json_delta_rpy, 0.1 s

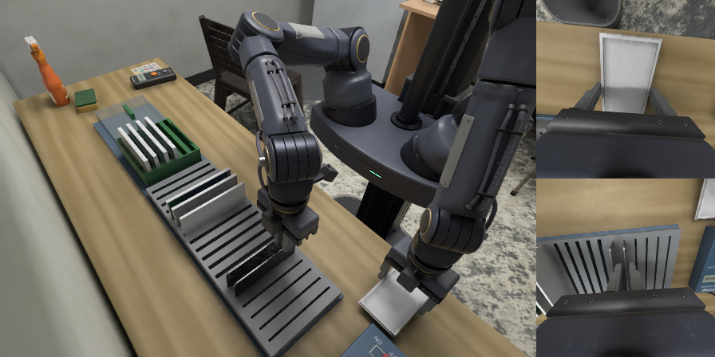R 532 85 913, 0 0 -100, 1 100 0, 13. L 383 288 829, 0 0 -100, 1 100 0, 85. Base. Camera 777 316 1449, -45 -52 -73, -77 64 2

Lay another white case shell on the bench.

{"right": {"position": {"x": 1.1, "y": 0.8, "z": -6.0}}, "left": {"position": {"x": 0.0, "y": 0.1, "z": -4.3}, "grip": 0.72}}
